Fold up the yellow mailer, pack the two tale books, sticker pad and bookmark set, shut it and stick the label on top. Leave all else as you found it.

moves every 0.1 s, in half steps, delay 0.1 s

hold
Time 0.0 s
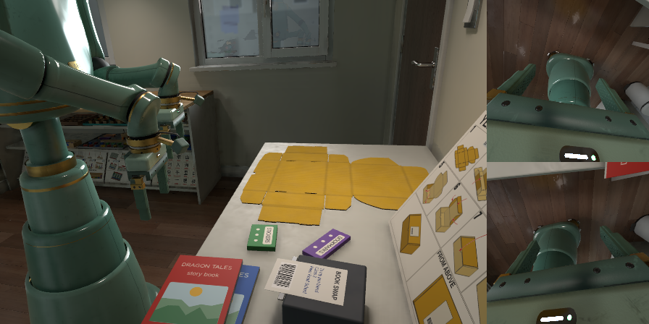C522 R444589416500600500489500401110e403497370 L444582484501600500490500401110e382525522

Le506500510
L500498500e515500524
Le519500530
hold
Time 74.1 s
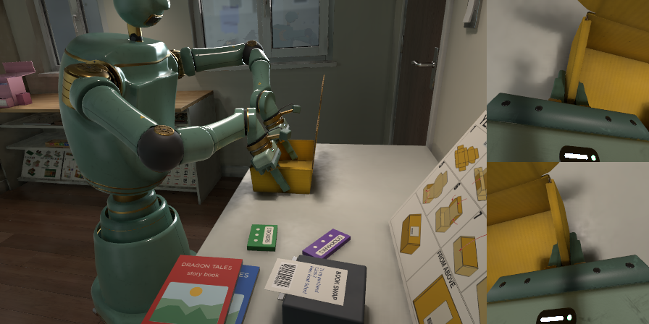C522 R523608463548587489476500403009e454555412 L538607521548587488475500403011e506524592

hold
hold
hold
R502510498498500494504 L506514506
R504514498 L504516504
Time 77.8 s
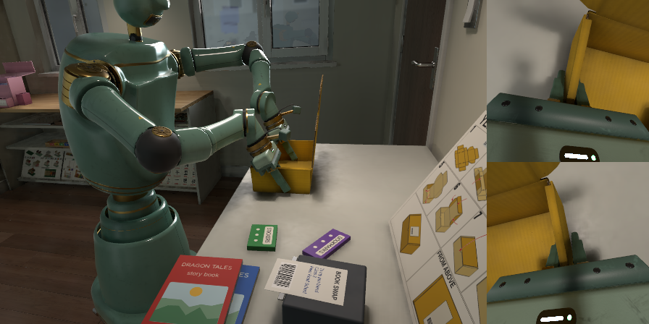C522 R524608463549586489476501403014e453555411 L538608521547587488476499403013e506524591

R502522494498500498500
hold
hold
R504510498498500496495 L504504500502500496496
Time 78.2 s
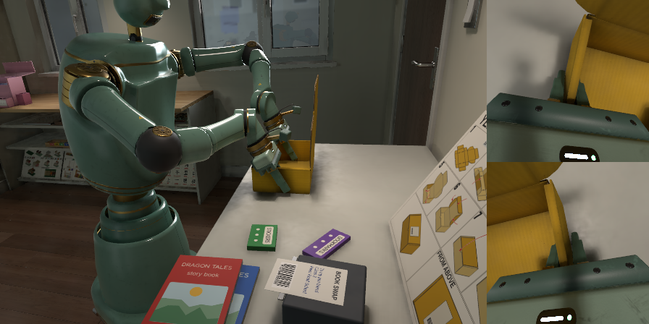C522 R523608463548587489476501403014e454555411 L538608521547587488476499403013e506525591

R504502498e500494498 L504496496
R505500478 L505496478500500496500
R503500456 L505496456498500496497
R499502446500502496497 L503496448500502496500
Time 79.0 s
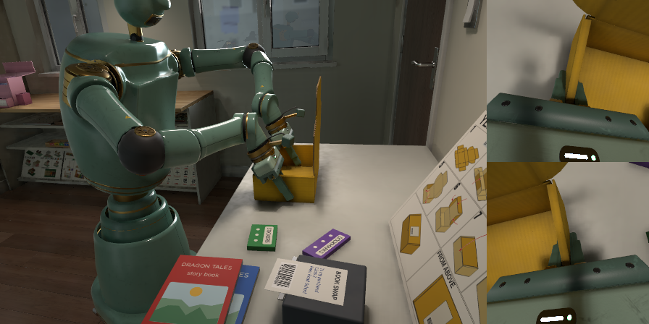C522 R524607448549586488475501403009e447553404 L539607506548587488475500403009e507526578

R499502450498502498513 L503498452500502498513
R499496468 L501492470
R498484488500500500508 L498480490500500500509
R488456502500500502500 L488452502500500504500
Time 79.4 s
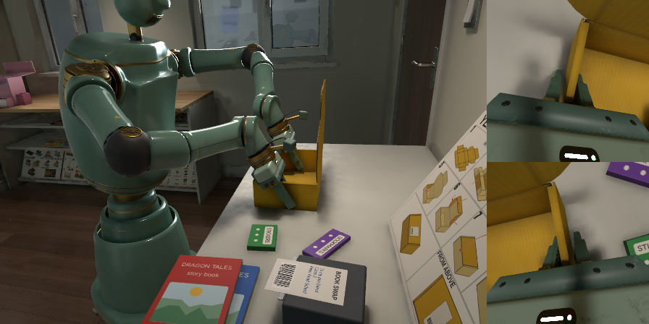C522 R524607440549586487475500403026e442551400 L540606497548587488474501403027e507526569

R474430509500500506505 L474430509500500506504
R464424509502500510500 L464422511502500510500
R460426511504500514505 L460426511504500514505
R452432513504500518500 L452432515504500518500
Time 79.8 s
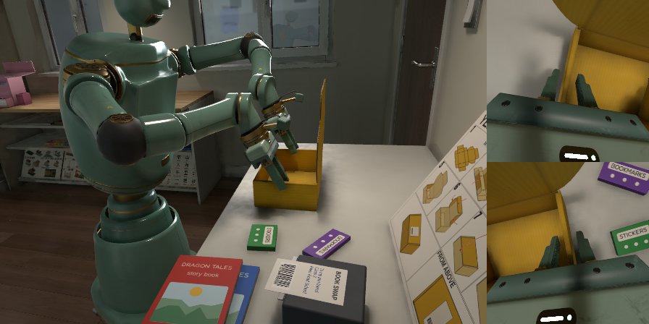C522 R518592441544589489475500403036e441544397 L534591499543590489474500403036e506516573

R446442515504500520500 L444442517504502520500
R462466511502500514500 L462466513504502512500
L486490504
hold
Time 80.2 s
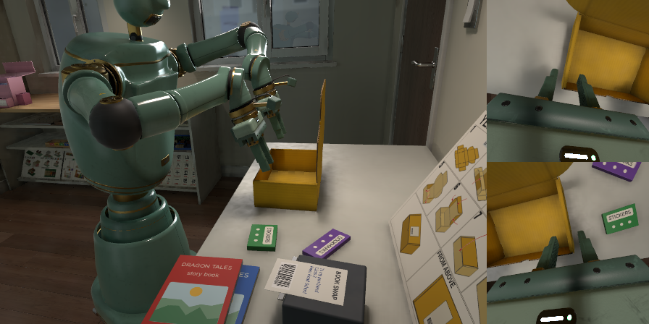C522 R509582443535593491475500403036e441536396 L525581502534594491474500404036e504507576

R500500500 L500500500
hold
hold
hold
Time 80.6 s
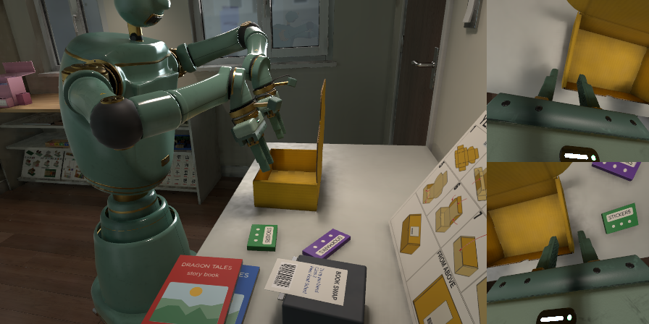C522 R510582443534593491475500403036e441536396 L525581502534594491474500403036e504507576

R498500500 L498500502
hold
hold
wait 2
B500495500
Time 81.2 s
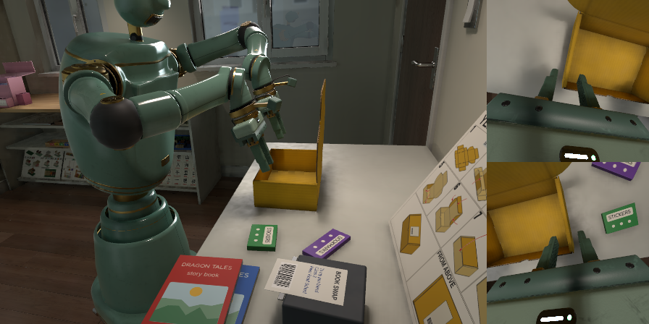C522 R509582443534593491475500403036e441536396 L525581502534594491474500403036e504507576

B500485499
R498500496 B500476499
R498500494 B500467499
B500459499
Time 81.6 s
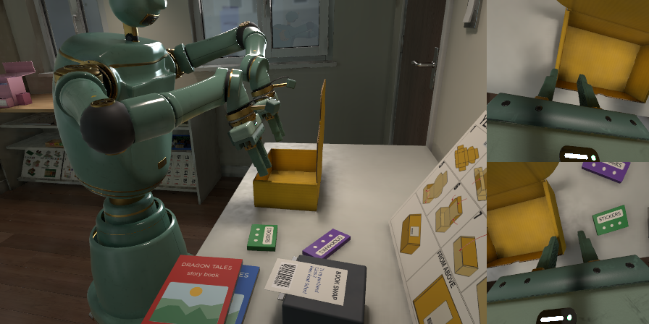C522 R507582433534593491474500403036e438536385 L523581492533594491473500404036e502507566

B500452498
B500446498
B499443498
B499441498
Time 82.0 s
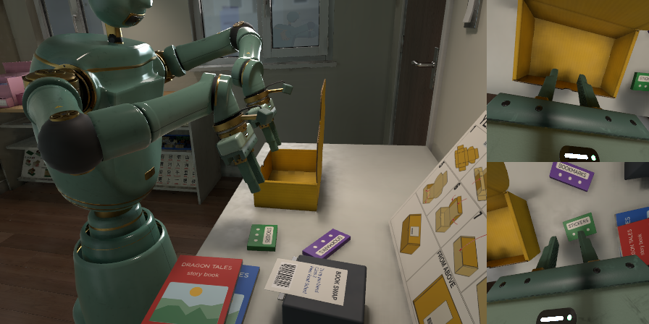C522 R502582413534593491474500403036e434536369 L518581472533594491473500404036e498507550

B500441498
B500444498
B500448498
B500453498
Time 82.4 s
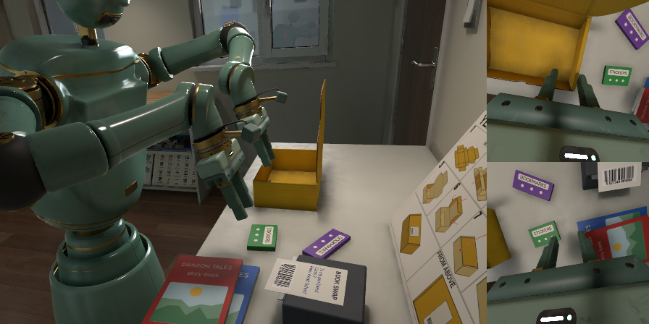C522 R494582385534593491473500404036e424536338 L510581443533594491472500404036e490507518

B500459499
B500468499
B500477499
B500487499
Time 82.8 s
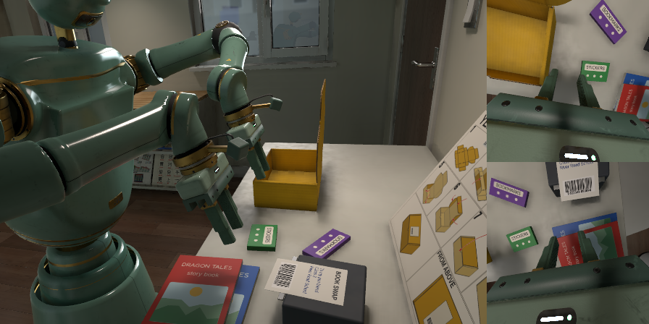C522 R490582371534593491473500404036e421536326 L507581429533594491472500404036e487507506

hold
hold
hold
hold
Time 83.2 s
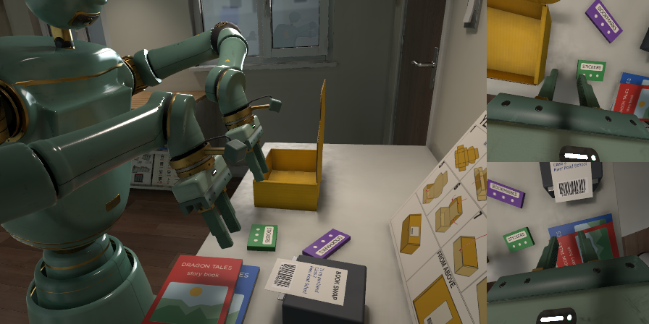C522 R489582369534593490473500404036e420536323 L506581428533594490472500404036e487507502

R460510503502500506516 L477502469
R422518508502500512532 L455508437500498500500
R410522506504498514500 L444508425
R410524506504498514516 L446508427500498500500
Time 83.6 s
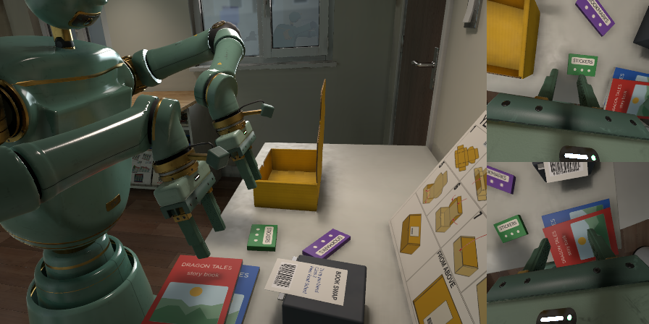C522 R479585370529595492473500404068e416536321 L500582419533594491473500404036e486507495

R410524508504500516500 L448510429
R410522508504500516516 L450514431
R408522508504498516500 L461534439500500500500
R414520508502498514500 L475550453
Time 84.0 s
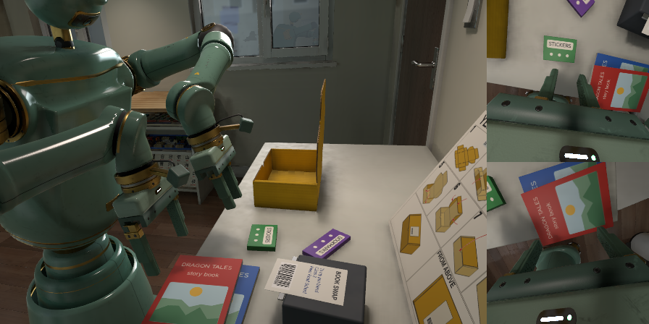C522 R459590372519598495474500404100e407536317 L489586403533594491474500404036e481508478

R448514505502500510500 L487536476
R482504502 L496512494498500500500
hold
hold
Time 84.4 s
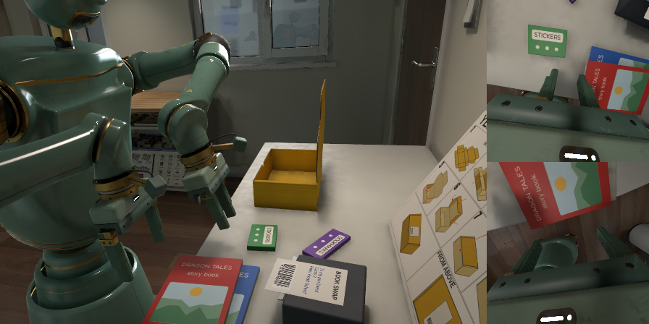C522 R450592373514599497474500403100e401536315 L486592398533594491474500403036e479513470

R498528496500498500500
R496554494
R496556494
R498548498
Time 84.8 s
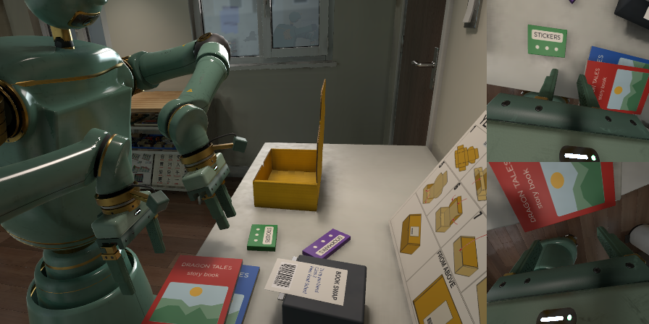C522 R449600372513599497475500403100e400539315 L486592398533594491474500404036e479513470

R498544500
R500540500
R512524498
R522506495
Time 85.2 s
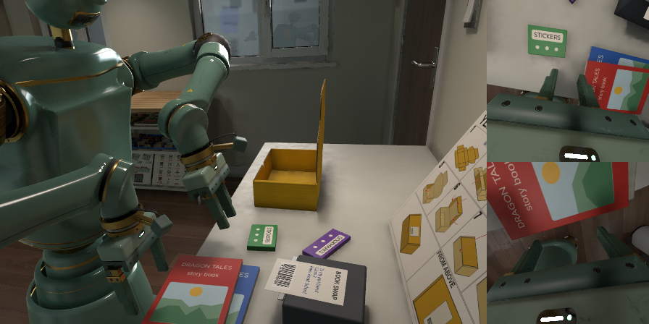C522 R451610371514599497475500403100e400545316 L486592398533594491474500404036e479513470

R526500493
R526498493
R528498493
R528498493
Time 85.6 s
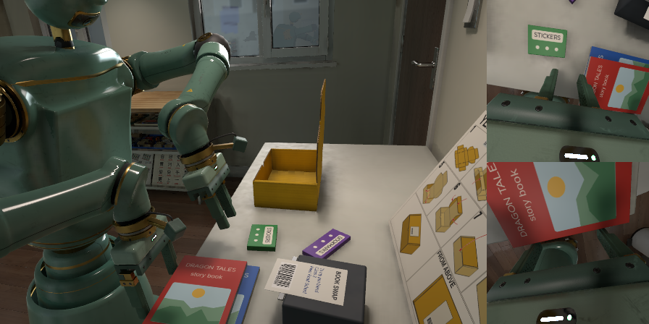C522 R456610370513599497475500403100e402545317 L486592398533594491474500404036e479513470

R528498493
R524498495
R514498498
R504494498500500500494
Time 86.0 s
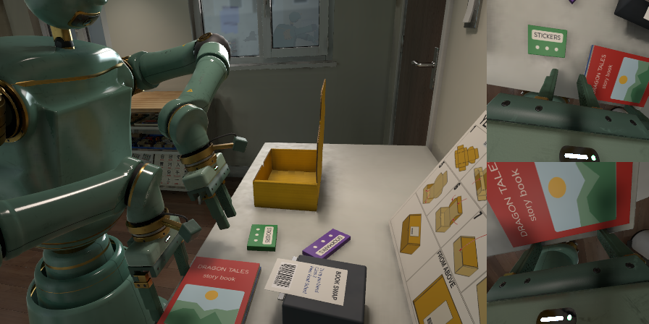C522 R461610368513599497475500403100e405545318 L486592398533594491474500404036e479513470

R492472488500500498500
R487452472498500494479
R503464442496500490500
R520488412496500486480 L500504500
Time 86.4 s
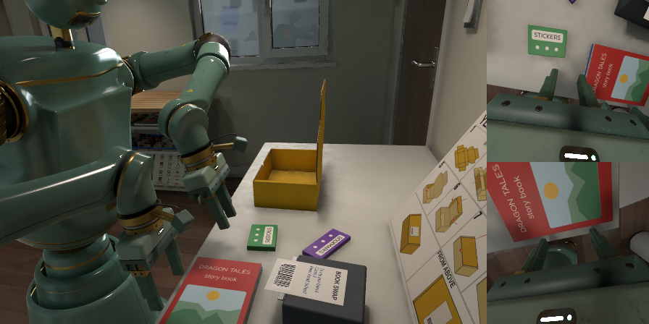C522 R460603364517599496475500403075e401542316 L486592398533594491474500404036e479513470

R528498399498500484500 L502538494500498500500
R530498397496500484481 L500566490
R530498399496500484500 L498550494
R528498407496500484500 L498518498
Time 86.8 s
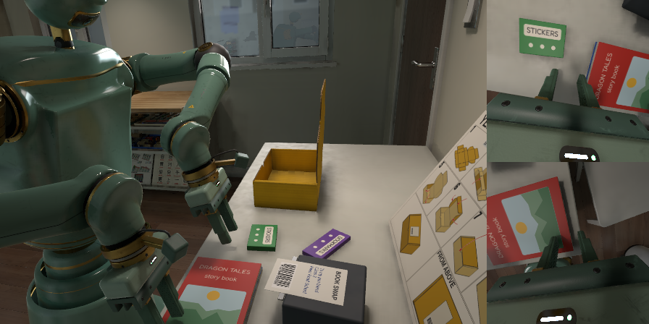C522 R467603341528596493475500403036e389539313 L487601397533594491475500403036e479519468

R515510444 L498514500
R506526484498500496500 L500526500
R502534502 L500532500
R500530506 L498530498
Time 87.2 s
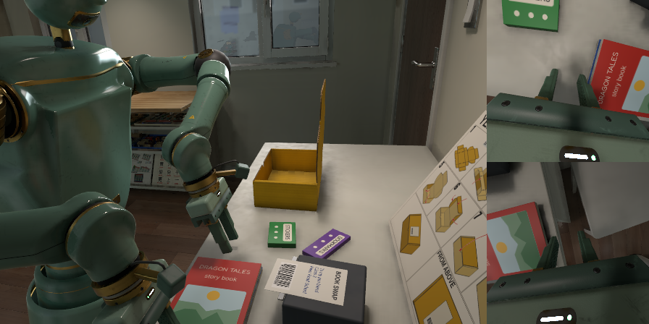C522 R470607331533594492475500403036e385539313 L487606397533594491474500403036e479523467

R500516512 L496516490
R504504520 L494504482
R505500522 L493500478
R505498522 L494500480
